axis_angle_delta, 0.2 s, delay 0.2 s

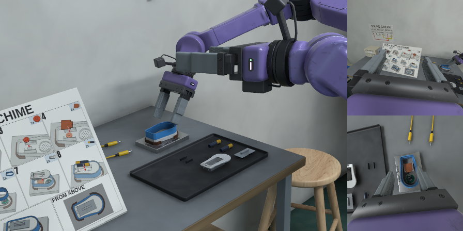R 641 -279 77, 32 44 -84, 81 -59 0, 58. L 472 324 426, 92 -39 -8, -40 -90 -17, 94. Base. Camera 375 1195 684, 15 -91 -37, -99 -15 -4

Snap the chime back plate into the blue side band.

right position: -7.2 6.3 0.0; rotation: -0.76 0.64 -0.04 1.7
left position: 0.0 0.0 0.0
base: 0.0 0.0 0.0
